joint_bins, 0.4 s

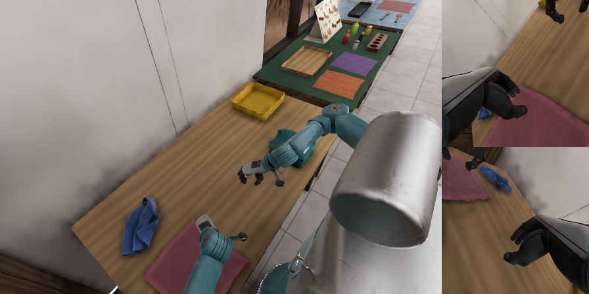R joints 70 49 -82 132 33 -73 63, 428 -127 919, 4 0 -100, 93 37 3, 32, tips 15 23 125, 21 70 125, 4 70 125. L joints 59 51 -70 132 33 -75 56, 428 141 918, 4 0 -100, -93 37 -3, 32, tips 15 -24 124, 21 -70 125, 4 -70 125. Torso joints 311. Base. Camera 167 311 1719, 45 -49 -75, -78 -62 -7

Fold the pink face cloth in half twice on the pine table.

73 116 194 136 118 100 93 84 128 128 128 128 128 128 128 128 128 86 114 179 136 119 106 101 85 128 128 128 128 128 128 128 128 128 99 128 128 128
